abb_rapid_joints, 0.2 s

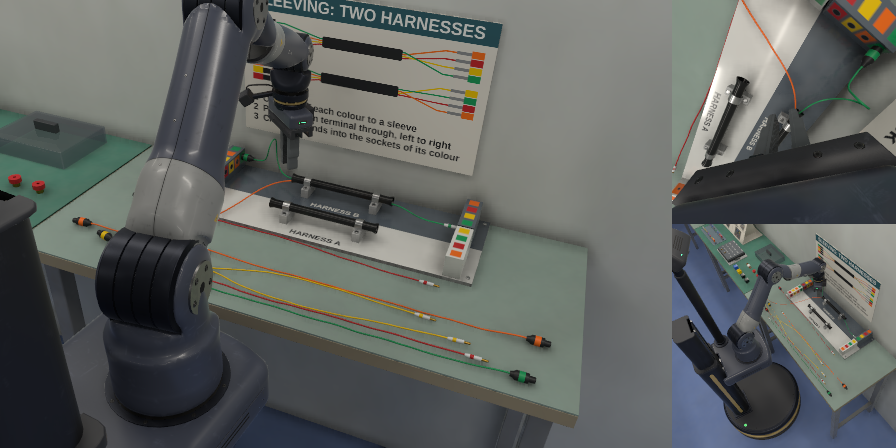R joints -13 49 64 0 67 49, 600 125 94, 0 0 -100, 59 81 0, 18. Torso joints 456. Base. Camera -381 -430 691, 76 34 -55, 44 -89 6
MoveAbsJ [-13.0,48.7,63.8,0.0,67.5,48.9], vmax, fine, tool0;
g_MoveTo 17.6;
Set_torso [456.2];
Set_base [0.0,0.0,0.0];

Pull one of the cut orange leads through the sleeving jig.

MoveAbsJ [-13.6,47.9,65.5,-0.2,66.1,48.6], vmax, fine, tool0;
Set_base [0.0,0.1,0.0];
